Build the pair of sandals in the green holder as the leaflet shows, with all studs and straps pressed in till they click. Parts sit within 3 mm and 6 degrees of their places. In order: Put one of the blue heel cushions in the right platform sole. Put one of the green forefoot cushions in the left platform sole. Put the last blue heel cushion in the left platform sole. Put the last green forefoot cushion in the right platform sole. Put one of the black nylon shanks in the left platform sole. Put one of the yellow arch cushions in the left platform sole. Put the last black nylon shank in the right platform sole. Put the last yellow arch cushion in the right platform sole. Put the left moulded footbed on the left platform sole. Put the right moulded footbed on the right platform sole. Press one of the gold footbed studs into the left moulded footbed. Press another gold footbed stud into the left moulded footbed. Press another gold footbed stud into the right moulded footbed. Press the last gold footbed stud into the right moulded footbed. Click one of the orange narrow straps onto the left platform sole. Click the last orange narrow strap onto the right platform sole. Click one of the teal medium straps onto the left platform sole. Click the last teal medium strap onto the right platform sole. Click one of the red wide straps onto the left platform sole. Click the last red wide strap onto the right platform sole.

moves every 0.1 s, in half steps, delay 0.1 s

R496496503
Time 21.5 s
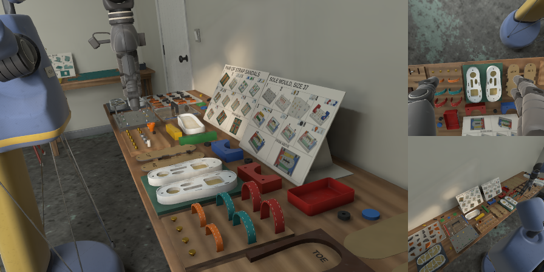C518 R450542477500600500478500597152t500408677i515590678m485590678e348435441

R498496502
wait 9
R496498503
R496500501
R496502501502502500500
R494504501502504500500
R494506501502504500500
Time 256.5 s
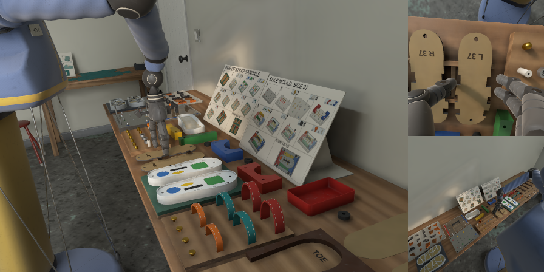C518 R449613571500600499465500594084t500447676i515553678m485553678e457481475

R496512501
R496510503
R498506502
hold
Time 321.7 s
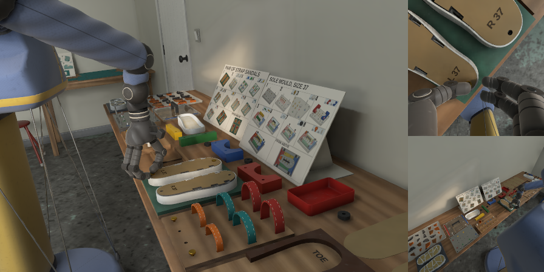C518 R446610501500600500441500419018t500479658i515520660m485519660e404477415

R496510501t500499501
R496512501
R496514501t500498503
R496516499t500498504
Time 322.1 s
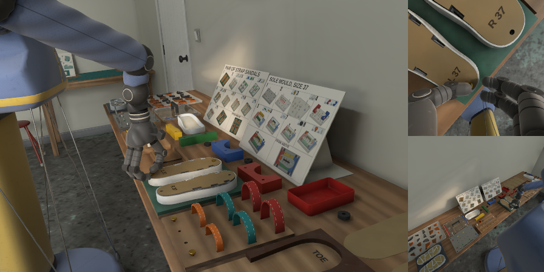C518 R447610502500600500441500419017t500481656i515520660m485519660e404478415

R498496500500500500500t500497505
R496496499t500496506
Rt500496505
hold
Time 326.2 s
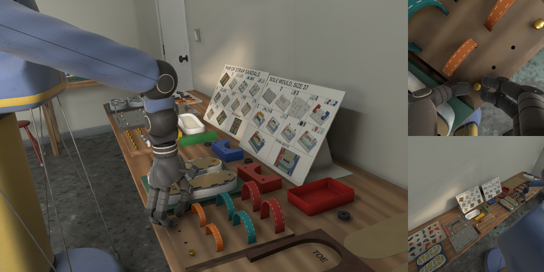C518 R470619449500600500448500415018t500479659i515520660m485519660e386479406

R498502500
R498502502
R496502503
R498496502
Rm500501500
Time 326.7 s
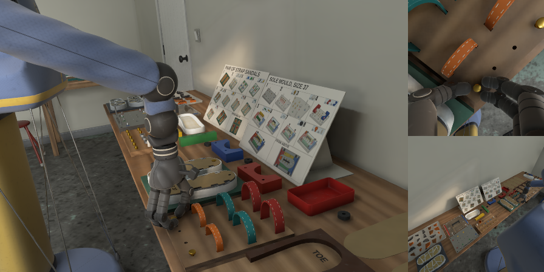C518 R470620449500600500448500415018t500479658i515520660m485519660e387479406

hold
hold
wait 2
Rt500505500i500495500m500495500
R499496504
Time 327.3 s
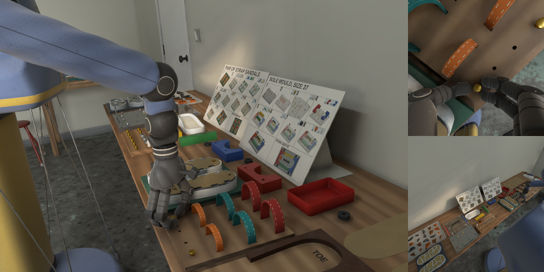C518 R470619449500600500448500415018t500479658i515520660m485520660e387479406

Ri500495500
Rt500503500i500495500m500495500
Rt500503500i500495500m500495500
Rt500503500i500495500m500495500
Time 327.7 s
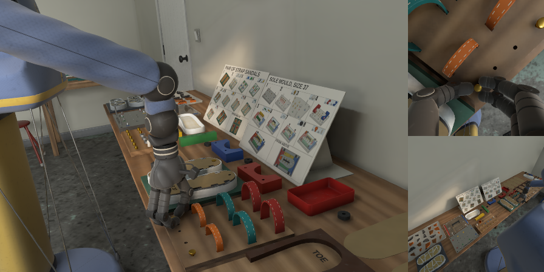C518 R470619450500600500448500415007t500484659i515514660m485514660e387479406

Rt500499500i500495500m500500499
Ri500495500m500501500
Rt500502499i500499499m500498499
R498498502t500504498
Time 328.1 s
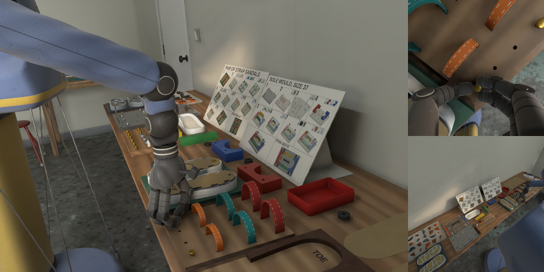C518 R470619450500600500448500415005t500484659i515509661m485513660e387479406

Rt500503499
Ri500499499
R498488500t500502499m500498499
R498474502
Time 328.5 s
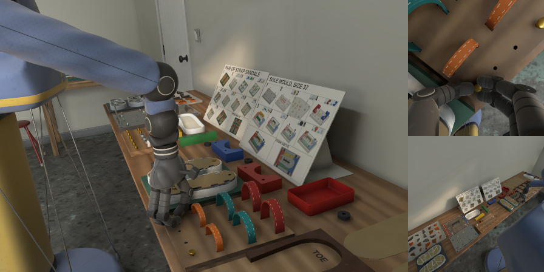C518 R470619450500600500448500415004t500485659i515511660m485512660e387479406

R501454504
R504436509
R514426522i500498499
R529422537500500500500t500503499m500497499
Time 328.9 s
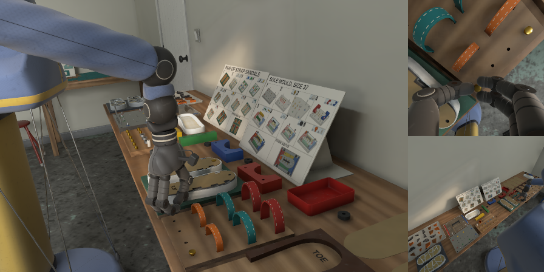C518 R471609451500600500448500415004t500485658i515511660m485512660e384477405

R549432554e551476523
R562454570
R569474579
R570490581
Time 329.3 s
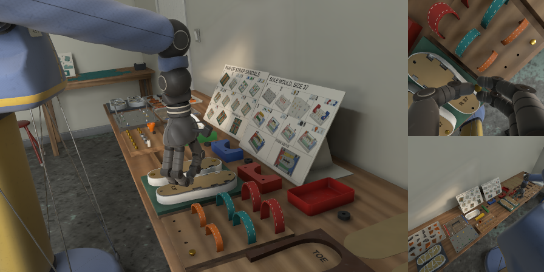C518 R482597463501600500448500415003t500486659i515511660m485511660e393473409

R568496581
R568498579e586496557
R568498579
R565502577
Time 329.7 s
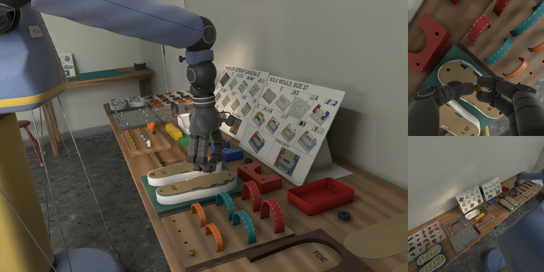C518 R497597480500600500448500415003t500486659i515511660m485511660e412472421

R554514563
R536528542
R517532523
R504528509
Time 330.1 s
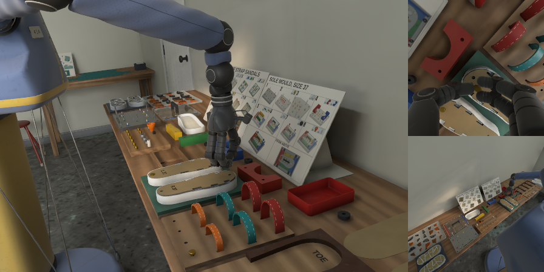C518 R507602491499600500448500415003t500486659i515511660m485511660e426473432

R498516502
hold
hold
hold
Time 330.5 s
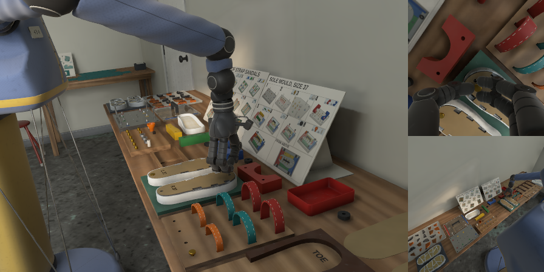C518 R508605492500600500448500415003t500486659i515511660m485511660e427476433

R500498502
R503500506
R503504508
R503506508
R503506506
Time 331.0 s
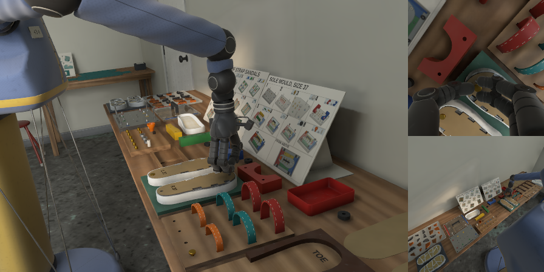C518 R508606493500600500448500415003t500486659i515511660m485511660e428476434

R501506504
R498506502
R498504502
R498502502
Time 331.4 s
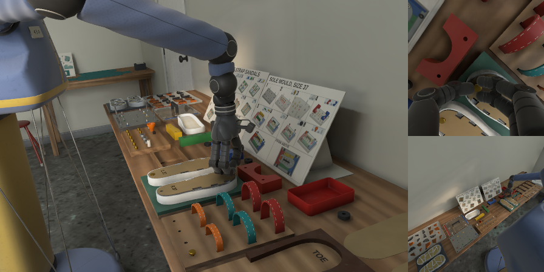C518 R509608493500600500448500415003t500486659i515511660m485511660e429477435

R498502502
R498502502
R496502503
hold
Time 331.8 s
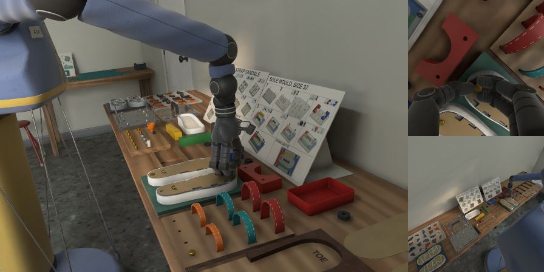C518 R509610493500600500448500415003t500486659i515511660m485511660e429478435

R498500502
R498502502
R498502502
R498496502
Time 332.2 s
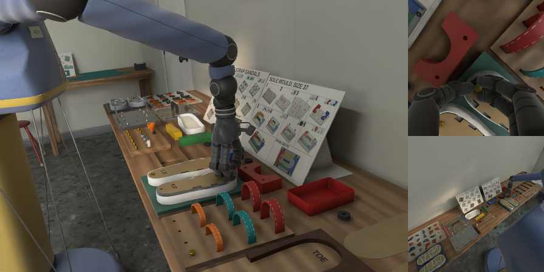C518 R509610493500600500448500415003t500486659i515511660m485511660e429478435

hold
hold
hold
hold
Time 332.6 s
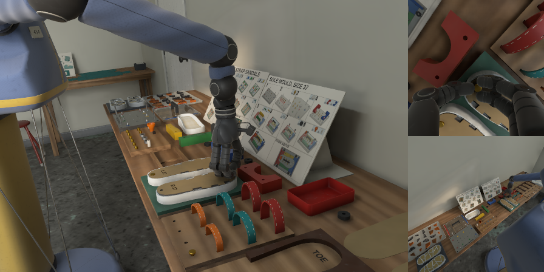C518 R509610493500600500448500415003t500486659i515511660m485511660e429478435

hold
Ri500498499
Rt500501499i500500499m500500499
Rt500497500i500505500m500505500
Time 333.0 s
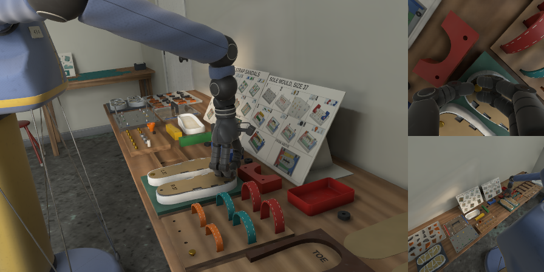C518 R509610493500600500448500415003t500486659i515511660m485511660e429478435

Rt500494500i500508500m500508500
Rt500494500i500508500m500508500
Ri500507500m500506500
Ri500503500
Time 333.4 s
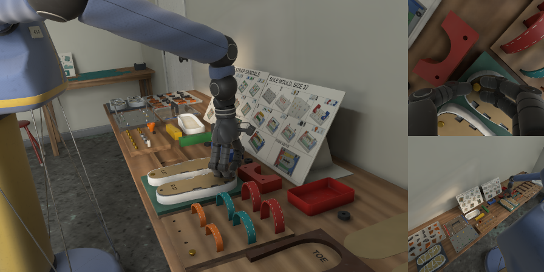C518 R509610493500600500448500415016t500480659i515518660m485519660e429478435

Rm500500501
hold
Rm500499500
R498496500i500499500
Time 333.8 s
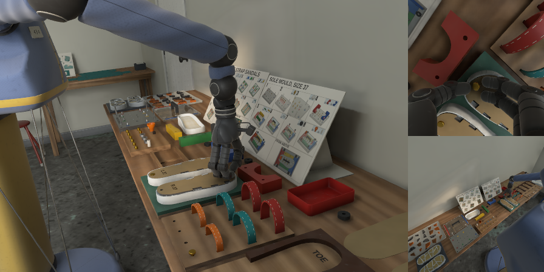C518 R509610493500600500448500415019t500479659i515520660m485520660e429478435

hold
hold
hold
R496484503
R498474502
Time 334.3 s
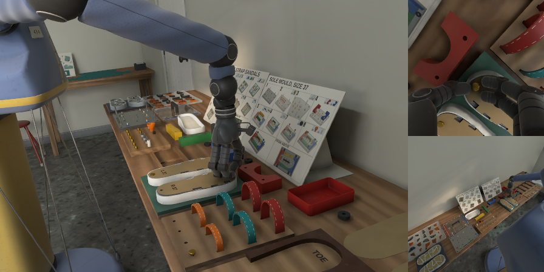C518 R509610493500600500448500415018t500479659i515519660m485519660e429478435

R501476494
R502488487
R502500489
R499506496
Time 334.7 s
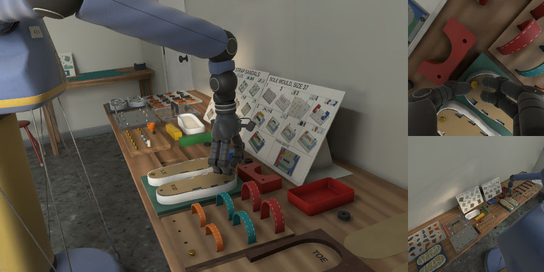C518 R509607492500600500448500415018t500479659i515519660m485519660e428477434

R493506497
R489500496
R487496494
R489496494
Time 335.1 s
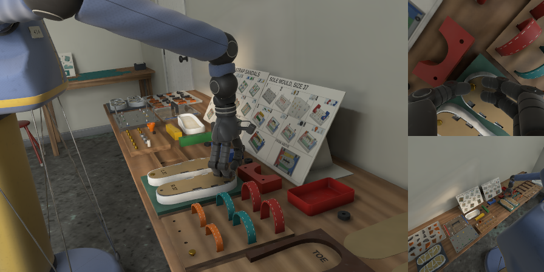C518 R509608490500600500448500415018t500479659i515519660m485519660e427477433

R489498494
R489498494
R487500494
R487500494t500500501
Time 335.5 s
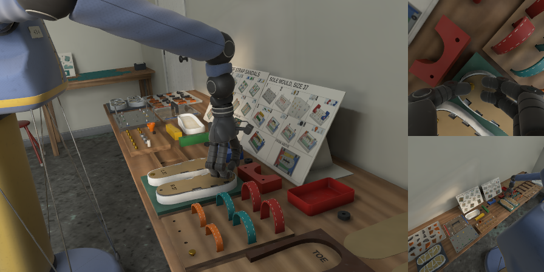C518 R507608489501600500448500415018t500479658i515519660m485519660e426477432

R487500494
R489500494
R489500496t500500501
R489500496
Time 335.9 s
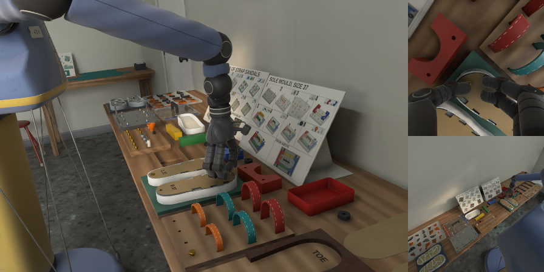C518 R505608487501600500448501415018t500479658i515519660m485519660e424477430

R491494498
R499488504
R517490527
R531494547
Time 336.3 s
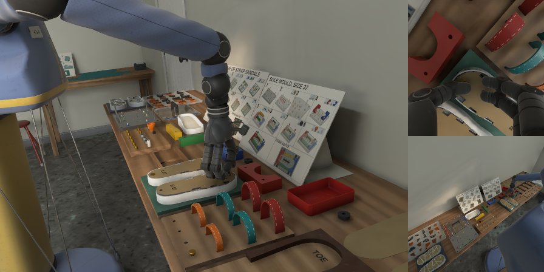C518 R505607487500600500448500415018t500479659i515519660m485520660e425477431

R523504538
R507512515
R496510499
hold
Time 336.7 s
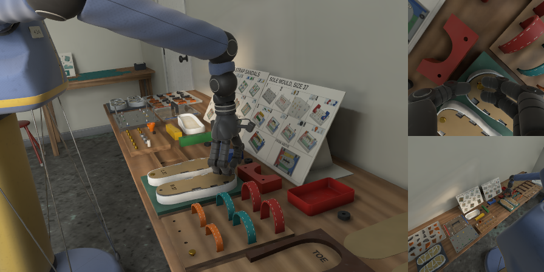C518 R509608493500600500448500415018t500479659i515519660m485519660e429478435

hold
hold
R499490504498500500500
R500484502
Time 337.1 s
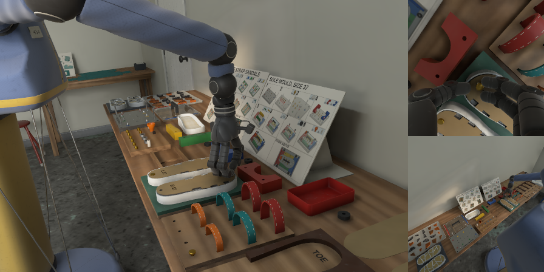C518 R509609493500600500448500415018t500479659i515519660m485519660e429478434

R503484495
R506490489
R504500491e507498503
R504506497
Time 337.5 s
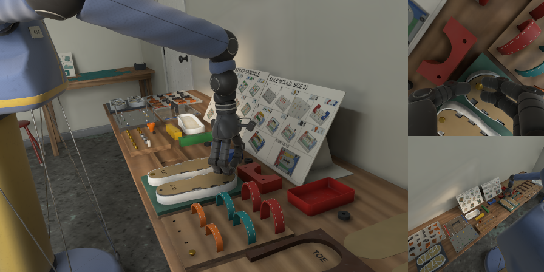C518 R510607491500600499448500415018t500479659i515519660m485519660e429477435

R505504505
R506500509
R506498511
R506496511
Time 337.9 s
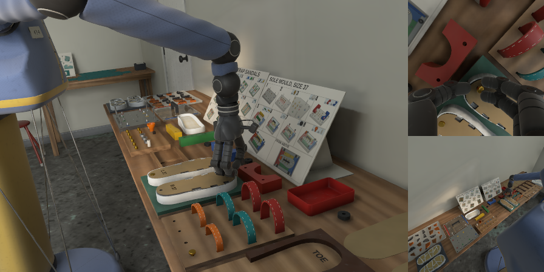C518 R511608492500600500448500415018t500479659i515519660m485519660e430477436

R508496509
R508496509
R506496509
R506496509
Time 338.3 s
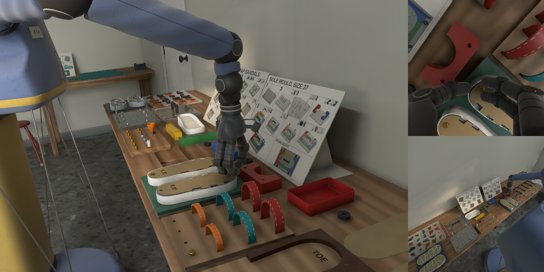C518 R513608493500600499448499415018t500479659i515519660m485519660e432477438

R506496509
R506496509
R504498509
R503496508
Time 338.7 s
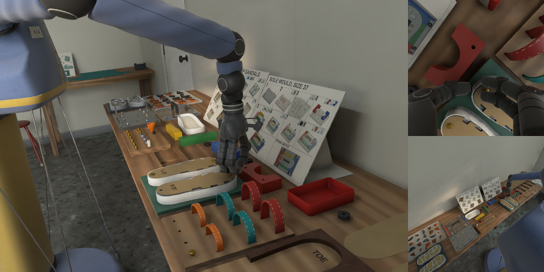C518 R515608495500600499448499415018t500479659i515519660m485519660e433477439

R501490506
R496484501
R472488491
R452494482
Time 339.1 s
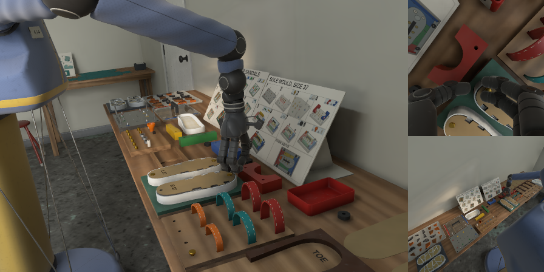C518 R515607496500600499448499415018t500479659i515519660m485519660e434477440

R461506487
R485514497
R499512504
hold
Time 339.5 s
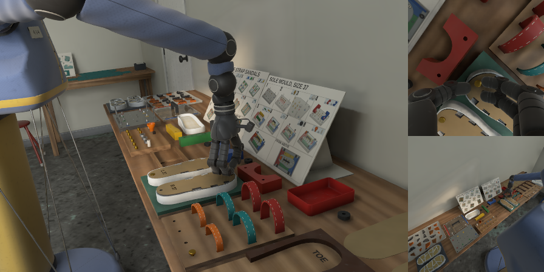C518 R509609493500600499448500415018t500479659i515519660m485519660e430478435

hold
R496496501
hold
hold
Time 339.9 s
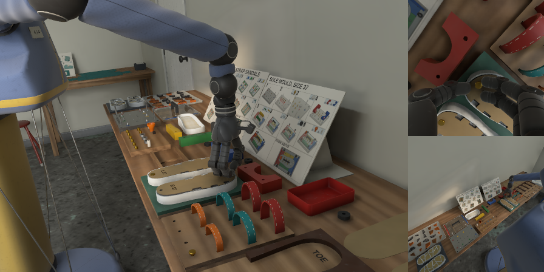C518 R509609493500600499448499415018t500479659i515519660m485519660e429478435

hold
R498496502
R496492501
R496490499
R495490495
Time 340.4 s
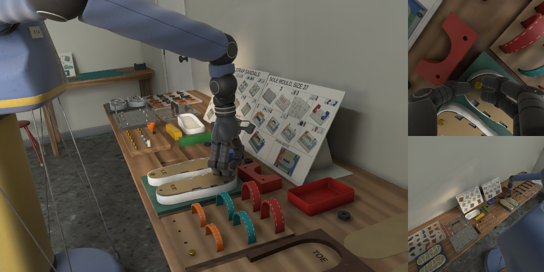C518 R509609493500600499448499415018t500479659i515519660m485519660e429478435

R493492493
R493494493
R493496493
R492496491
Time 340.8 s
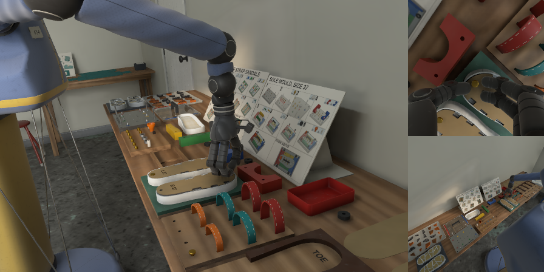C518 R508608491500600499448500415018t500479659i515519660m485519660e428477433

R492496491
R493496493
R493498495
R495502495
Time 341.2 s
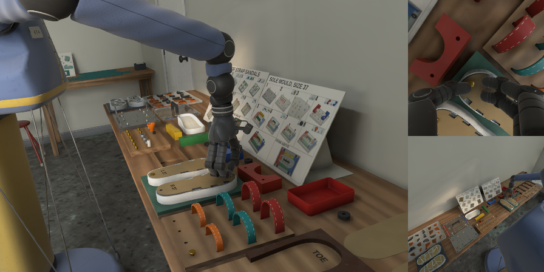C518 R507608489500600499448500415018t500479659i515519660m485519660e426477432

R498504498
R498506500
R496506503
R496506503
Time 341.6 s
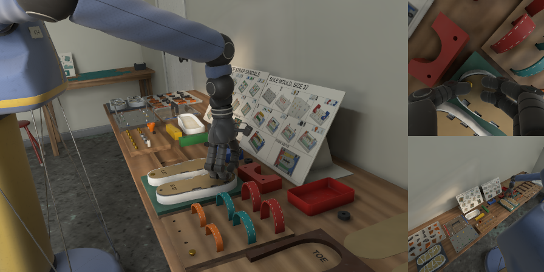C518 R507609488500600500448500415018t500479659i515519660m485519660e426478432

R496508501
R496512501
R496514499
R496516499
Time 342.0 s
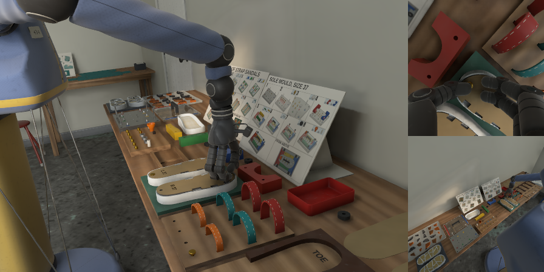C518 R507610489501600500448500415017t500480657i515519660m485519660e426479432

R493518497t500498503
R498498500500500500500t500498504
Rt500497505
Rt500497505
